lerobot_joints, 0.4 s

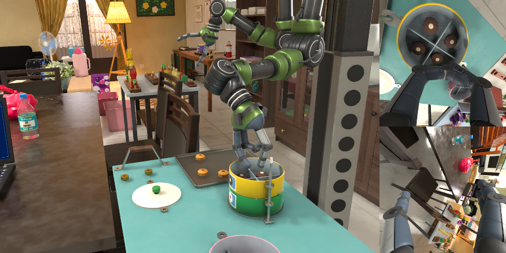R joints 12 -13 135 0 -109 0, 475 -305 1146, 79 -17 -59, 58 -12 80, 126, tips 0 -75 146, 12 74 147, -12 74 147. L joints 34 3 86 -52 -94 -86, 341 534 940, -13 16 -98, -63 75 21, 0, tips 0 22 146, 12 21 97, -12 -9 147. Torso joints 816. Base. Camera 515 1289 1288, -2 -95 -31, -100 3 -3
{"right_j1.pos": 12.1, "right_j2.pos": -12.5, "right_j3.pos": 135.0, "right_j4.pos": 0.0, "right_j5.pos": -108.9, "right_j6.pos": 0.0, "right_grip.pos": 100, "right_thumb_x.pos": 0.0, "right_thumb_y.pos": -74.9, "right_thumb_z.pos": 145.6, "right_index_x.pos": 11.5, "right_index_y.pos": 73.7, "right_index_z.pos": 146.7, "right_middle_x.pos": -11.5, "right_middle_y.pos": 73.7, "right_middle_z.pos": 146.7, "left_j1.pos": 33.9, "left_j2.pos": 3.3, "left_j3.pos": 86.1, "left_j4.pos": -51.7, "left_j5.pos": -94.2, "left_j6.pos": -85.8, "left_grip.pos": 0, "left_thumb_x.pos": 0.0, "left_thumb_y.pos": 22.1, "left_thumb_z.pos": 145.6, "left_index_x.pos": 11.5, "left_index_y.pos": 21.5, "left_index_z.pos": 97.4, "left_middle_x.pos": -11.5, "left_middle_y.pos": -8.6, "left_middle_z.pos": 146.6, "t1.pos": 816.2, "forward.pos": 0.0, "left.pos": 0.0, "turn_left.pos": 0.0}

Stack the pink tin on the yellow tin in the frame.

{"right_j1.pos": 12.1, "right_j2.pos": -12.5, "right_j3.pos": 135.0, "right_j4.pos": 0.0, "right_j5.pos": -108.9, "right_j6.pos": 0.0, "right_grip.pos": 100, "right_thumb_x.pos": 0.0, "right_thumb_y.pos": -74.8, "right_thumb_z.pos": 145.6, "right_index_x.pos": 11.5, "right_index_y.pos": 73.6, "right_index_z.pos": 146.8, "right_middle_x.pos": -11.5, "right_middle_y.pos": 73.6, "right_middle_z.pos": 146.8, "left_j1.pos": 31.8, "left_j2.pos": 6.4, "left_j3.pos": 84.1, "left_j4.pos": -51.7, "left_j5.pos": -96.6, "left_j6.pos": -85.4, "left_grip.pos": 0, "left_thumb_x.pos": 0.0, "left_thumb_y.pos": 22.0, "left_thumb_z.pos": 145.5, "left_index_x.pos": 11.5, "left_index_y.pos": 21.5, "left_index_z.pos": 97.6, "left_middle_x.pos": -11.5, "left_middle_y.pos": -8.7, "left_middle_z.pos": 146.7, "t1.pos": 816.3, "forward.pos": 0.0, "left.pos": -0.1, "turn_left.pos": 0.0}
